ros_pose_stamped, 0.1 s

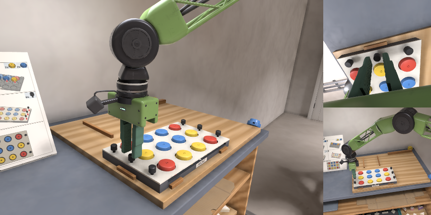R 1096 294 61, 0 0 -100, 75 -67 0, 25. Base. Camera 1043 732 301, -2 -96 -28, -100 1 5
pose: {position: {x: 1.0958, y: 0.2936, z: 0.0605}, orientation: {x: -0.913, y: -0.408, z: -0.001, w: 0.001}}
gripper: {position: 0.0246}
base: {forward: 0.0000, left: 0.0000, turn_left: 0.000}

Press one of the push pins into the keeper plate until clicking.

pose: {position: {x: 1.0950, y: 0.2941, z: 0.0665}, orientation: {x: -0.913, y: -0.408, z: 0.000, w: 0.001}}
